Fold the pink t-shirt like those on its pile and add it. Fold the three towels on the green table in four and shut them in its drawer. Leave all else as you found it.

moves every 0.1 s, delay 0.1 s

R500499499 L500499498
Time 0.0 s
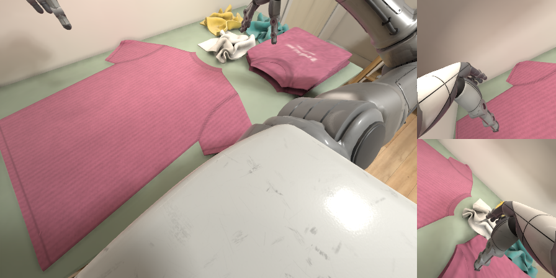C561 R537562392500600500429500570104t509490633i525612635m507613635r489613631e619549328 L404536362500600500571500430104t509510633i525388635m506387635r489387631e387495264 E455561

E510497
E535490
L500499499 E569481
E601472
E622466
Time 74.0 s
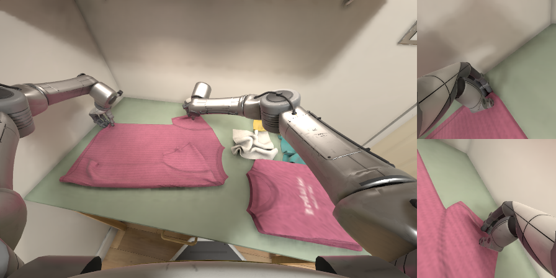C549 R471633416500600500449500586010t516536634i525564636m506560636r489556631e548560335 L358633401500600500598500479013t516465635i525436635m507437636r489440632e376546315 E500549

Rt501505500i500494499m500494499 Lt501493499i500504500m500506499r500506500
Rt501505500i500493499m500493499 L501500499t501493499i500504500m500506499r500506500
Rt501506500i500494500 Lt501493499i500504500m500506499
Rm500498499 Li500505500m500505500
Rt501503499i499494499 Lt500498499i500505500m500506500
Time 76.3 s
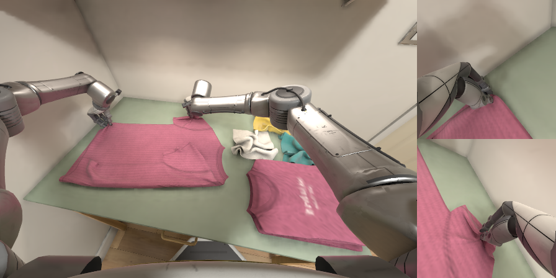C549 R471625411500600503450497586000t518545635i525556636m502551635r489549631e555556336 L358629398500600502598500479000t517460635i524444636m507444636r489448632e373542311 E500549

R500478484502500500500t504535482e510486502 L501486490503500500500t505462481
R500479483502500500500t504535482 L501488490502500500500t505462481
R500480482502500500500t504535482 L500489489502500500500t505462481
R501482481502500500500t505535482 L501491488502500500500t505462481
R501484479502500500500t505535482 L501492487503500500500t505462481
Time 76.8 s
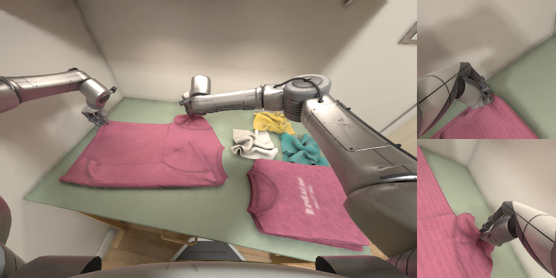C549 R471615403500600508450493586000t518545635i525556636m502551635r489549631e563550336 L358623393500600507598502480000t517460635i524444636m507444636r489448632e367536306 E500549

R500484478503500500500t504535482 L501493487503500500500t505462481
R500484477503500500500t504535482 L500493485504500500500t505462481
R500485475503499500500t505535482 L500493484504500500500t505462481
R501486474502499500500t505535482 L501494483503500500500t505462481
R501487474502500500500t505535482e505493500 L501495483503500500500t505462481
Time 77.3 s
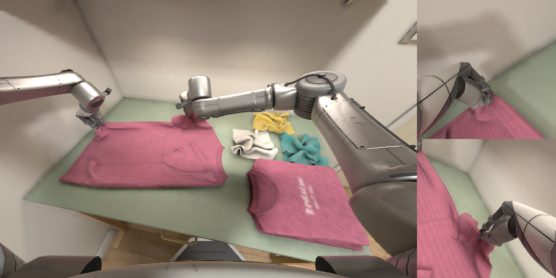C549 R471607391500599513449488585000t518545635i525556636m502551635r489549631e569547336 L358620386500599514598503480000t517460635i524444636m507444636r489448632e361532298 E500549

R500489474503500500500t504535482e503495500 L501496483504499500500t505462481
R500490474503500500500t504535482e505498499 L500496483504499500500t505462481
R500494473503500500500t504535482e502500500 L501497484503500500500t505462481
R501497474503500500500t505535482 L500498485503500500500t505462481
R501500474503500499500t505535482 L501499486504500500500t505462481
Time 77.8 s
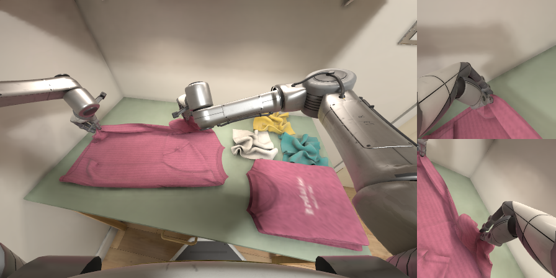C549 R470603378499598520450483585000t518545635i525556636m502551635r489549631e572546336 L358619379499598521598505480000t517459635i524444636m507444636r489448632e356529291 E500549

R501503474503500499500t505535482 L501500486504500500500t505462481
R500507473503500500500t505535482 L500502485504500500500t505462481
R500509474503500500500t505535482 L500503485504500500500t505462481
R500511474503500500500t505535482e498513499 L500504486504500500500t505462481
R500513474503500500500t505535482e496514499 L501504487504500500500t505462481
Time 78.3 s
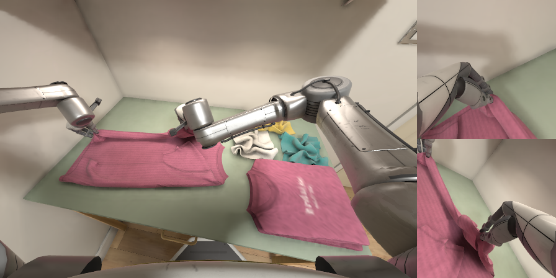C549 R470607365500597525450478584000t518545635i525556636m502551635r489549631e573552335 L357621372499596528598506481000t517459635i524444636m507444636r489448632e353529284 E500549

R501515475503500500500t505535482e495514499 L501505488504500500500t505462481
R501514477504500500500t505535482 L501505489504500499500t505462481
R501515479504500500500t505535482 L501504490504500499500t505462481
R500516480503500500500t505535482 L501504490503500500500t505462481
R500518481503500499500t505535482 L501506490503500501500t505462481
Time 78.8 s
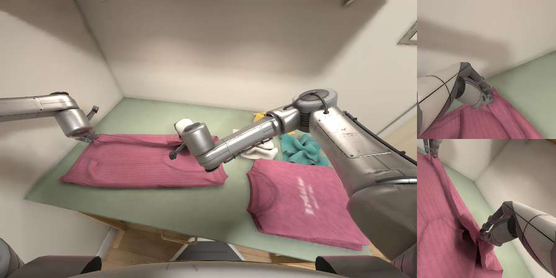C549 R470614355499595531450473582000t518545635i525556636m502551635r489549631e571559335 L358623368500594534598507481000t517459635i524444636m507444636r489448632e351529281 E500549

R501520482503500499500t505535482 L501507491503500500500t505462481
R500520483503500500500t505535482e494517497 L501506492503500500500t505462481
R501518486503500500500t505535482 L501505493503500500500t505462481
R501515489502500500500t505535482 L501504495503500500500t505462481
R501511492502500500500t505535482 L501503496t505462481
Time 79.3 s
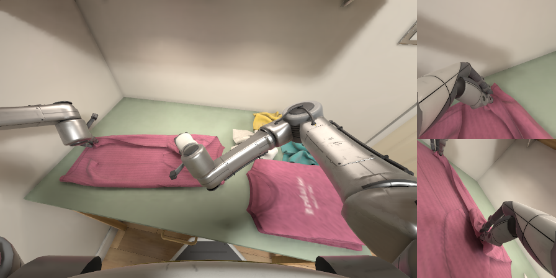C548 R470625347500593536450468581000t518545635i525556636m503551635r489549631e567570333 L358627364500592540598508481000t517459635i524444636m507444636r489448632e350531279 E500549

R500506495t505535482 Lt505462481
Rt505535482 Lt505462481
R501500499t505535482 Lt505462481
Rt505535482 Lt505462481
Rt505535482 L501499499t505462481
Rt505535482 Lt505462481
R500499500t505535482 Lt505462481
R500500501t505535482 L501499500t505462481
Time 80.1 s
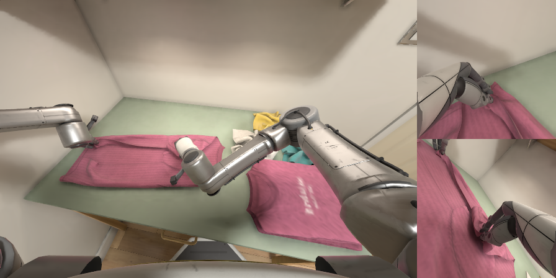C548 R470627346500593537450468580000t518545635i525556636m503551635r489549631e567571332 L358628363500592540598508481000t517459635i524443636m507444636r489448632e350531278 E500549

Rt505535482 Lt505462481
Rt505535482 Lt505462481
Rt505535482 L501499499501500501500t505462481
Rt505535482 Lt505462481
Rt505535482 Lt505462481
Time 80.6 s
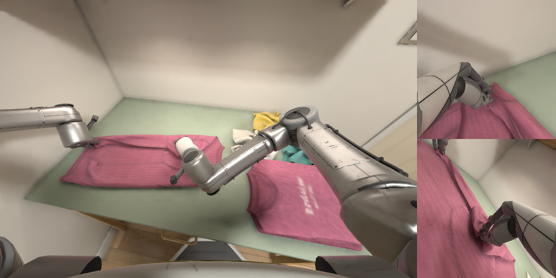C548 R470627346500593537450468580000t518545635i525556636m503551635r489549631e567572332 L358628364500591541598509481000t517459635i524443636m507444636r489448632e350531279 E500549

Rt505535482 Lt505462481
Rt505535482 Lt505462481
Rt505535482 Lt505462481
Rt505535482 Lt505462481
Rt505535482 Lt505462481
Rt505535482 Lt505462481
Rt505535482 Lt505462481
Rt505535482 Lt505462481
Rt505535482 Lt505462481
Rt505535482 Lt505462481
Rt505535482 Lt505462481
Rt505535482 Lt505462481
Rt505535482 Lt505462481
Rt505535482 Lt505462481
Rt505535482 Lt505462481
Rt505535482 Lt505462481
Rt505535482 Lt505462481
Rt505535482 Lt505462481
Rt505535482 Lt505462481
Rt505535482 Lt505462481
Rt505535482 Lt505462481
Rt505535482 Lt505462481
Rt505535482 Lt505462481
Rt505535482 Lt505462481
Rt505535482 Lt505462481
Rt505535482 Lt505462481
Rt505535482 Lt505462481
Rt505535482 Lt505462481
Rt505535482 Lt505462481
Rt505535482 Lt505462481
Rt505535482 Lt505462481
Rt505535482 Lt505462481
Rt505535482 Lt505462481
Rt505535482 Lt505462481
Rt505535482 Lt505462481
Rt505535482 Lt505462481
Rt505535482 Lt505462481
Rt505535482 Lt505462481
Rt505535482 Lt505462481
Rt505535482 Lt505462481
Rt505535482 Lt505462481
Rt505535482 Lt505462481
Rt505535482 Lt505462481
Rt505535482 Lt505462481
Rt505535482 Lt505462481
Rt505535482 Lt505462481
Rt505535482 Lt505462481
Rt505535482 Lt505462481
Rt505535482 Lt505462481
Rt505535482 Lt505462481
Rt505535482 Lt505462481
Rt505535482 Lt505462481
Rt505535482 Lt505462481
Rt505535482 Lt505462481
R501499498t505535482 L501498498t505462481
R501499497t505535482 L501499497t505462481
R501499494501500500500t505535482 L501499496501500500500t505462481
R501500493t505535482 L500499495502500500500t505462481
R501500491502500500500t505535482 L500499494502500500500t505462481
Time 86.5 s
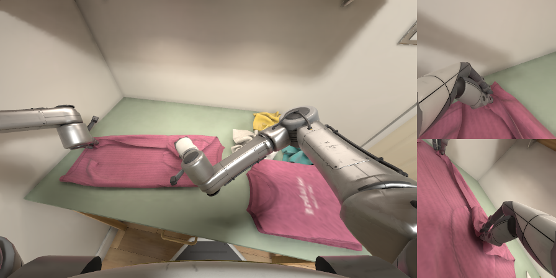C549 R470627345500592538450467580000t518545635i525556636m503551635r489549631e566572332 L358628363500591542598509481000t517459635i524443636m507444636r489448632e349531278 E500549

R501500491t505535482 L501499494502500500500t505462481
R501500491t504535482e496501500 L501499495502500500500t505462481
R501500492501500500500t505535482 L501499495502500500500t505462481
R500500494t505535482 L501499496t505462481
R500500496501500500500t505535482 L501499497501499500500t505462481
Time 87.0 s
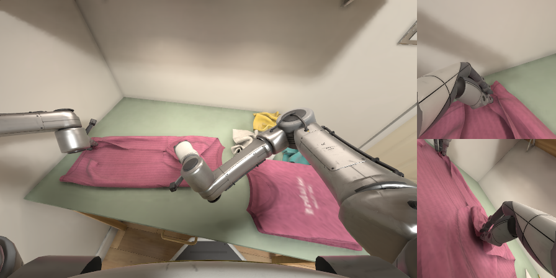C548 R470627341500592540449465579000t518545635i525556636m503551635r489549631e565574331 L358628360500589545598509482000t517459635i524443636m507444636r489448632e349531276 E500549

R501499497t504535482 L501499498t505462481
Rt504535482 Lt505462481
Rt504535482 Lt505462481
Rt505535482 Lt505462481
Rt505535482 Lt505462481
Rt504535482 Lt505462481
Rt504535482 Lt505462481
Rt504535482 Lt505462481
Rt503528486i497484492m503493496r500505501 Lt504469486i498515493m499508495r500497500
Rt500505496i500505500m504508500r500516502 Lt500490495i500498498m500494498r500488501
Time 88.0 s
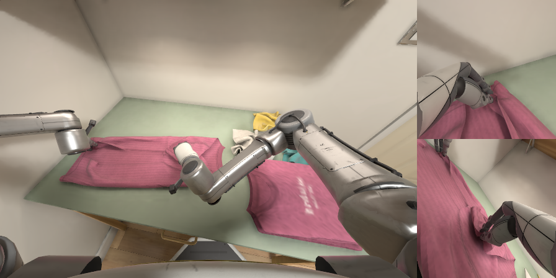C548 R470627340500591541449465579000t518545635i525556636m503551635r489549631e564574331 L358628360500589545598509482000t517459635i524443636m507444636r489448632e349531276 E500549

Rt497483500i500517500m503523501r499529503 Lt498511499i501484500m500486499r500478501
Rt496476501i499521500m502528502r500523500 Lt497518500i499483501m500481500r500483500
Rt496475501i498519498m501522499 Lt496521500i500481500m499483500r500491499
Rt498488500i499509499m500508499r500506498 Lt498510500i500491499m499491500r500493499
Rt500497500 Li500497499m500498500
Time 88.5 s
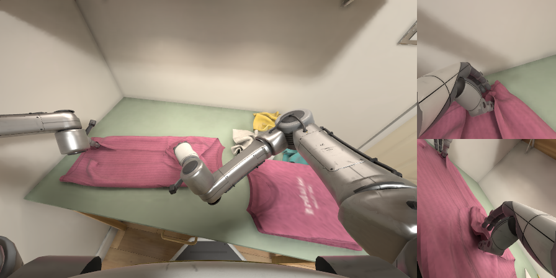C548 R470627340500591541449465579041t514522634i525579635m507580635r489577632e564574331 L358628360500589545598509482038t514477634i525422635m506422635r489427632e349531276 E500549

Rr500502500 Lt500499500
Rm500499500
Ri500499500
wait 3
R501495498498499500500t500498500i500503500m500502500r500502500 L501494497498500500500t499503500i500497500m500497500r500496500
R501489496495497499500t499495499i500506500m500506500r500506500 L501490495495499500500t499507500i500493500m500493500r500493500
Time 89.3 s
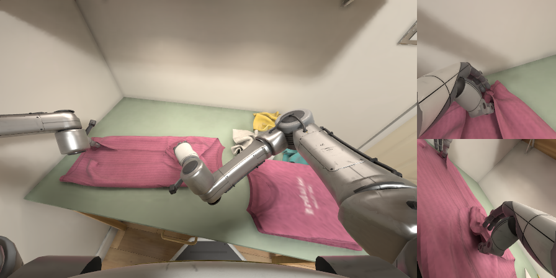C549 R470627340500592540449466579040t514522634i525579635m507579635r489580632e565574331 L358628360500590544598509482038t514476634i524422635m507422635r489422632e349531276 E500549

R501483495492496499500t499493499i500508500m500508500r500508500 L501486494492499500500t498510500i500490500m500490500r500490500
R501481495490494498500t499494500e510476506 L502484495490498499500t498511500i500489500m500489500r500489500
R501484497490491498500e513472506 L502486497490498499500t498511500i500489500m500489500r500489500
R501487500491489498500e515474504 L503489500490498499500t498511500i500489500m500489500r500489500
R500491503492487498500 L504491502491498499500t499508500i500492500m500492500r500492500
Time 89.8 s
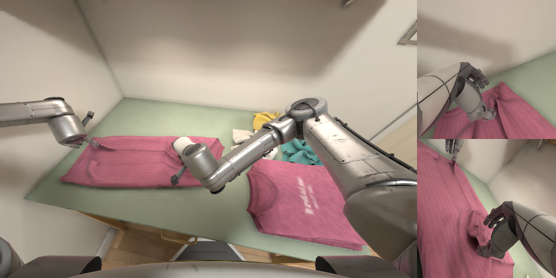C548 R470620338499597526439479577056t513515634i525587635m507587635r489587632e569565334 L358622358500595531599506484066t512490634i524408635m507408636r489407632e349527275 E500549

R499492506493486498500 L504491503492498500500t499505500
R499493510494486498500 L504493504493498500500
R499493512494486499500 L505494505493498500500
R498493515494486499500 L505494507492498500500e508499517
R498495518494486499500 L505494510492498500500e510499520
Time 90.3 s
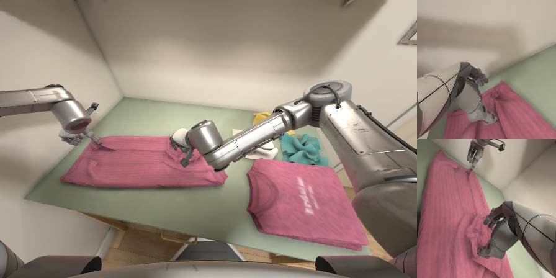C548 R469616343499599513420491559056t513515634i525587635m507587635r489587632e577550335 L360619360499599515599503488079t511497634i525402635m507402635r489401632e352526282 E500549

R497496521494486499500 L506495512493498499500
R496496524494486499500 L506496513493498499500
R496496524495487499500 L505497514494498500500
R496497523496489499500e486467502 L505497514495498500500
R498498519496492499500e482473502 L505498511496499500500
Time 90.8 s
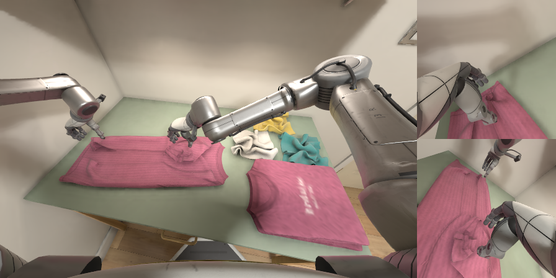C549 R466615354500600502408499538056t513515634i525587635m507587635r489587632e574535335 L362617367500600503600500491079t511497634i525402635m507402635r489401632e357527291 E500549

R498498514498495500500e487479501 L504498507497500500500
R500498507499497500500e491491501 L502498503
R501499501500499500500e497498500 L502499500
hold
hold
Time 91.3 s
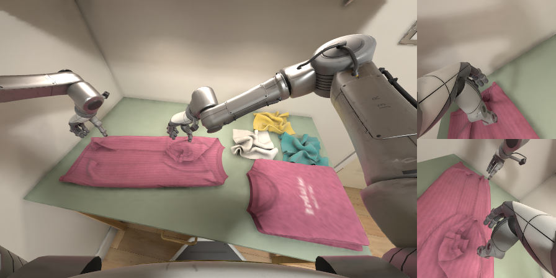C549 R466614358500600500406500533056t513515634i525587635m507587635r489587632e570529336 L363617369500600500600500491079t511497634i525402635m507402635r489401632e359528294 E500549

hold
hold
R500502504500498500500t500503500r500498500 L499500504500499500500t501496500i500505500m500503500r500503500
R499504510500496500500t501507499i500497500m500498500 L498502510500498500500t501493500i500508500m500507500r500506500
R498508515500494500500t500502500i500499500m500499500r500499500 L497505514500498500500t502490500i500511500m500510500r500509500
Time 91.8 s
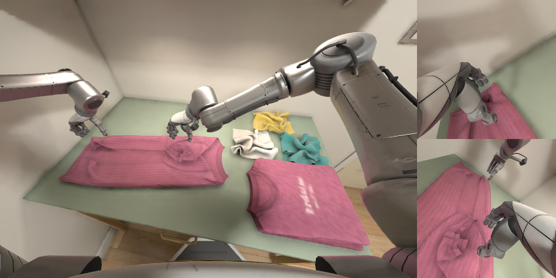C549 R465615361500600500405500531053t513517634i525586635m507587635r489586632e568528336 L363617371500600500600500493072t511494634i524406635m507405635r489404632e359529296 E500549

R498511515500492500500t500503500i500498500r500499500 L496507516500498501500t502490500i500511500m500511500r500510500
R499514512500491500500t500498500m500499500 L496510513500497501500t502490500i500505500m500505500r500510500
R499515507501491500500 L496513509501497500500t501497500i500504500m500505500r500505500
R499518501501493500500e483504502 L495517503501497500500t500497500m500503500r500503500
R499520495501495500500e489510502 L496519498500497501500t500498500i500503500m500502500
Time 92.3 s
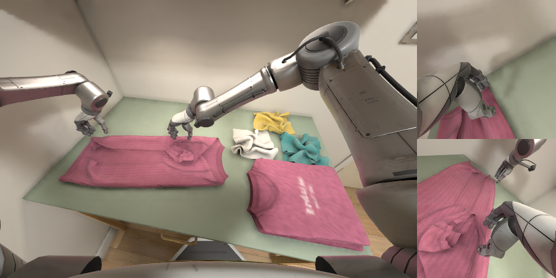C549 R464622366500600500401500517051t513518634i525584635m506585635r489585632e560525336 L360623377501600500600499497052t513483634i524416635m507415636r489415632e363533300 E500549

R500517488500497500500e495512502 L498515493500497501500t501487498i500508499m500504499
R501511483 L499510487t500499500i500501500m500501500
R502504477 L500503482
R502502473 L500501478
R501501473 L500499479
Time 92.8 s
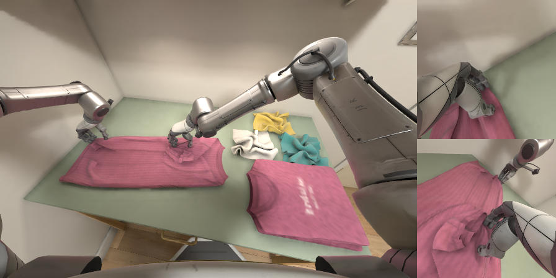C549 R464630357500600500401500514051t513517634i525584635m506585635r489585632e563534337 L359630370500600500600500500046t514480634i524418635m507418635r489416632e361536298 E500549

R501501474 L500499481i500499500
R501500475 L500500482
R501499476 L500500482
R502499476 L500499482
R502499475 L500498483
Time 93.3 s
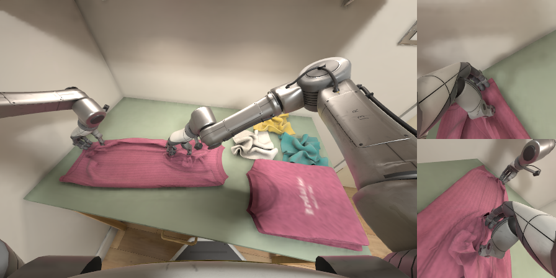C549 R464630345500600500401500514051t513517634i525584635m506585635r489585632e570542336 L359631361500600500600500500047t513481634i525417635m507418635r489416632e357534293 E500549

R502500475 L500498483
R502500474 L500499483
R502500473 L500499483
R502500472 L500498483
R502500474e502509499 L500498483
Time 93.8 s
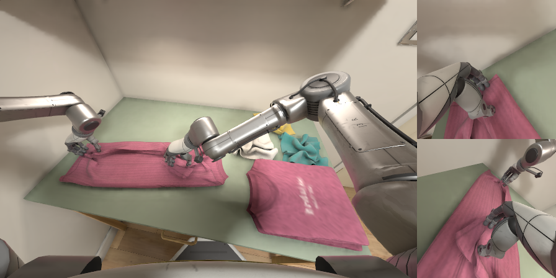C549 R465630332500600500401500514051t513517634i525584635m506585635r489585632e573550335 L358631353500600500600500500048t513481634i525417635m507418635r489416632e354532287 E500549

R502500476 L501498484
R502498482500501500500 L501497486500502500500
R501496488500503500500 L501495487500504500500
R501491491500504500500 L503489488500506500500
R500485493500505500500 L505482490500508500500
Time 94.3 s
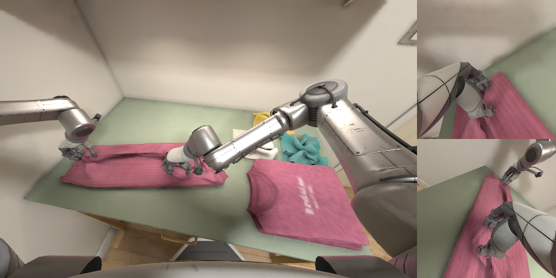C549 R465628323500600500402500517051t513517634i525584635m506585635r489585632e574553335 L359628346500600500600500495048t513481634i525417635m507418635r489416632e351529281 E500549

R500482495500505500500 L506478491500508500500
R499482496500505500500 L506478493500507500500
R499485498500504500500 L505482495500505500500
R500489499 L503487497499504500500
R501494499500501500500 L502493498
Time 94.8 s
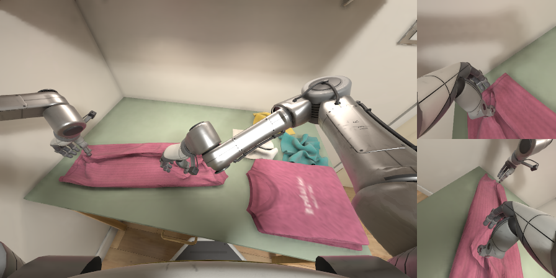C548 R465620322500600500403500525051t513517634i525584635m506585635r489585632e574550335 L361619343499600500599501484048t513481634i525417635m507417635r489416632e349524274 E500549

hold
hold
hold
R502496506500502500500 L501497501501501500500
R503492513500505500500 L502495504501502500500
R505489521500508500500 L503493508500503500500
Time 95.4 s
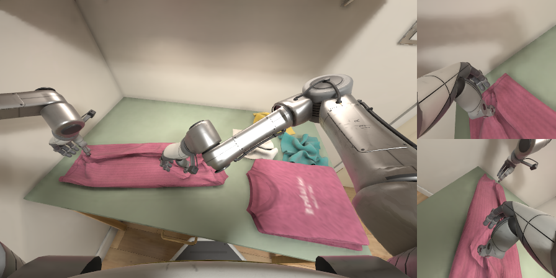C548 R465619324500600500404500527051t513517634i525584635m506585635r489585632e575548335 L361618343500600500598500482048t513481634i525417635m507417635r489416632e349523274 E500549

R507488527500510500500e508489499 L503492511500504500500
R509487532500511500500e507487499 L503491513500505500500
R510486534501512500500e507488499 L503491513500505500500
R510488535501513500500e507490498 L503492513500505500500e503497507
R511491535500513500500e507493498 L503494513500505500500e504497509
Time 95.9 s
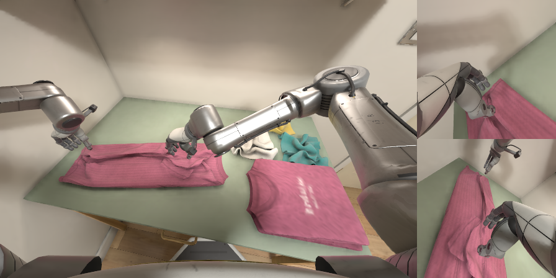C549 R469612340500600500411500545051t513517634i525584635m506585635r489585632e579542334 L362614350500600500597500475048t513481634i525417635m507417635r489416632e350522276 E500549

R512494535500512501500e506497499 L503496513501505500500
R513498535501511500500e505498500 L503499512500505500500
R513498535501511500500 L503498513500506500500
R514499535501511500500 L503498513501506500500
R515499535501511500500 L503498513501506500500
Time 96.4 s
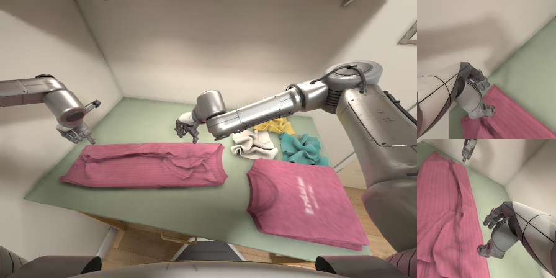C549 R474611357500600499421500562051t513517634i525584635m506585635r489585632e581541334 L363614356500600499594500466048t513481634i525417635m507417635r489416632e351522279 E500549

R516499534501510500500 L503498513500506500500
R516499534500510500500 L503499513500506500500
R517499534500510500500e500498500 L502499513501506500500
R516499531501509500500e500498501 L503499511501506500500
R514499527501508500500e499500501 L502498509501505500500
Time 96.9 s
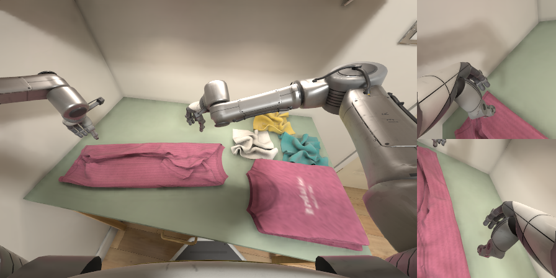C549 R483611378500600499435501576051t513517634i525584635m506585635r489585632e583540333 L364614364500600500589500455048t513481634i525417635m507417635r489416632e353524282 E500549

R511499520501506500500e499502502 L502498507501504500500
R508498513501504500500e499501502 L502498505
R505499506 L501498502500501500500
R503499501501501500500 L501499500
R501499499
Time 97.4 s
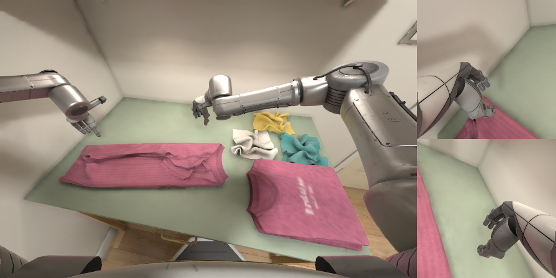C549 R487611386500600500442500581051t513517634i525584635m506585635r489585632e583541333 L364614367500600500587500451048t513481634i525417635m507417635r489416632e353524283 E500549

hold
Rt500498500i500502500m500502500r500502500 Lt500502500i500498500m500498500r500499500
R498499495500497500500t499494500i500506500m500505500r500505500 L501498497500498501500t499505500i500495500m500494500r500495500
R496499489500494500500t499491500i500509500m500508500r500509500 L502498495500496501500t499508500i500491500m500491500r500492500
R493500484500491501500t498489500i500510500m500510500r500510500 L503499494500494500500t498510500i500490500m500490500r500490500
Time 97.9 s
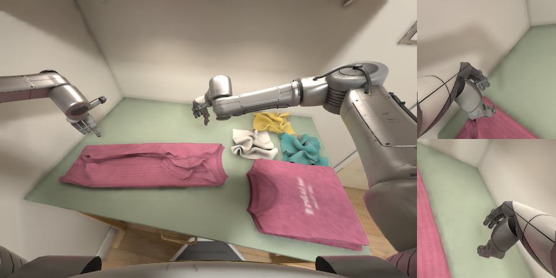C549 R486611385500600500440500580058t513514634i525588635m507588635r489589632e584541333 L365614367500600500588500452054t513484634i525414635m507414636r489413632e353524283 E500549

R492501481500488501500t498489500i500511500m500511500r500511500 L504500493500493500500t498511500i500489500m500489500r500489500
R490502479500486501500t498489500i500511500m500511500r500511500 L505501492500492501500t498511500i500489500m500489500r500489500
R489503477501485501500t498489500i500510500m500511500r500511500 L505502491500491501500t498511500i500489500m500489500r500489499
R490505477500485501500t498489500i500507501m500511500r500510500 L504503491500491501500t498511500i500489500m500489500r500489499
R490505479500485501500t499492499i500506500m500509500r500509499 L504504491500491500500t498511499i500489500m500489500r500490500
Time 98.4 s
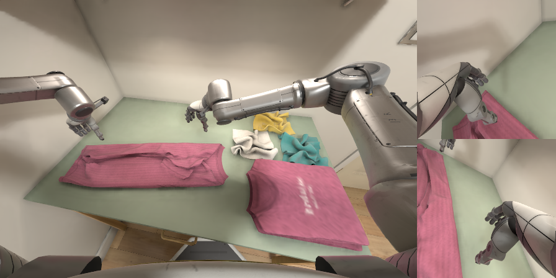C549 R481613375499600501423498564093t510496634i525605635m507605635r488606632e584541333 L366615363499600500594501465088t510501634i525396635m507397636r489396631e354525285 E500549

R490505480500484501500i500504500e495495502 L505504491500491500500r500493500
R491506481500484501500i500504499e493494502 L505505491500491501500r500496500
R492507482500485501500t500499500r500501500e492495502 L504505492500491501500
R492507483500485501500t500499500 L505506492500491500500
R493507483500485501500 L504506492500491500500
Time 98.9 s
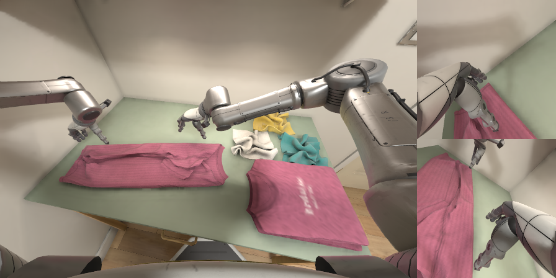C549 R475616365497600501408497539104t509490633i525610636m507612635r488613631e581538334 L368618359499600500598502481104t509510633i525387635m507388636r489387631e355527288 E500549

R493507484501485501500 L504506492500491501500
R493509484500484500500 L505507492500492501500
R492511485500484500500 L506509492500493500500
R493513487500485501500 L505512493500494500500
R495516489500486501500e477488504 L504514494499494500500
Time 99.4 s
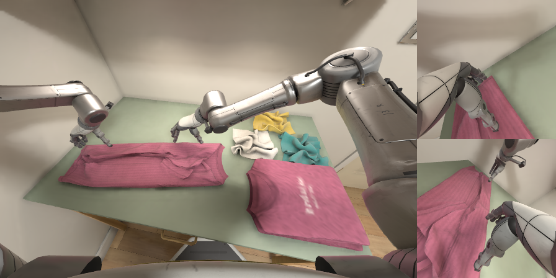C549 R471621357496600501401496511104t509490633i525610636m507612635r488613631e574534335 L370622356498600501600502496104t509510633i525387635m507388636r489387631e356529291 E500549

R498515494500490500500e481492503 L503514496
R500515497500495500500e489503502 L501513498500498500500
R501513498 L501512499
R501509498 L501508499
hold
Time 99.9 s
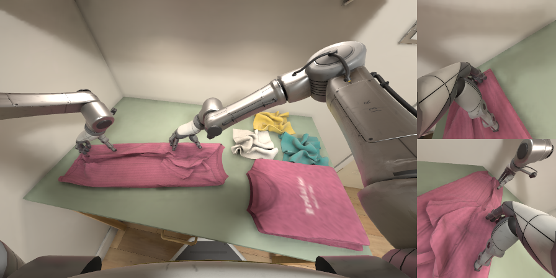C549 R470629355495600500400495499104t509490633i525610636m507612635r488613631e569534336 L371630355498600500600502501104t509510633i525387635m507388636r489387631e358533294 E500549

R501501498
L501499499
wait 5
R501500498
hold
hold
